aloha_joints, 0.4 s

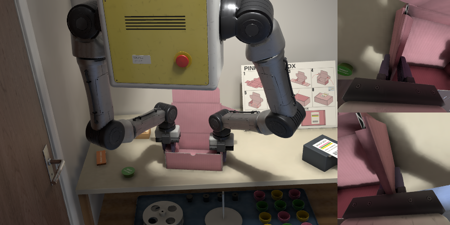R joints 12 20 -60 81 22 -71 49, 325 -110 32, 1 0 -100, 5 -100 0, 9. L joints -7 2 -24 88 1 -81 27, 314 103 61, 0 -3 -100, 6 -100 3, 22. Torso joints 651. Base. Camera -1072 -281 1028, 85 23 -48, 22 -97 -7
[-0.117, 0.042, -0.419, 1.545, 0.019, -1.410, 0.473, 0.23, 0.214, 0.354, -1.044, 1.411, 0.376, -1.236, 0.859, 0.10, 0.651, 0.000, 0.000, 0.000]

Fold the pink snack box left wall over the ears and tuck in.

[-0.112, 0.047, -0.426, 1.481, -0.014, -1.361, 0.486, 0.14, 0.213, 0.345, -1.046, 1.387, 0.381, -1.218, 0.853, 0.09, 0.649, 0.000, 0.000, 0.000]
